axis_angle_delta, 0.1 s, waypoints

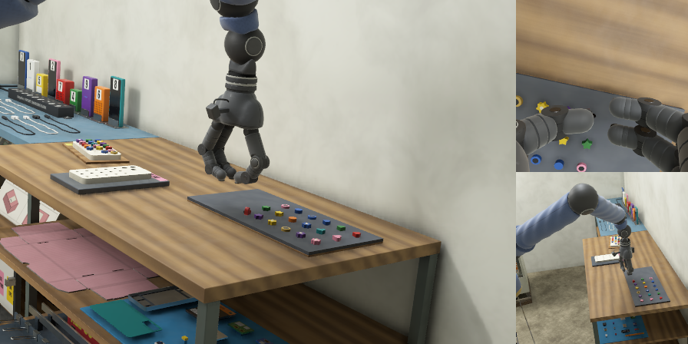R 427 -751 78, 1 1 -100, 80 60 1, 14, tips 0 -20 157, 15 16 159, -15 17 159. Base. Camera -1001 -502 429, 95 -20 -22, -18 -98 9

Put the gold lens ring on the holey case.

position: -2.1 -2.5 0.0; rotation: -0.47 0.42 0.78 1.2; gripper: 1.6; thumb: 0.0 0.0 0.1; index: 0.0 0.2 0.1; middle: 0.0 0.2 0.0
base: 0.0 0.0 0.0
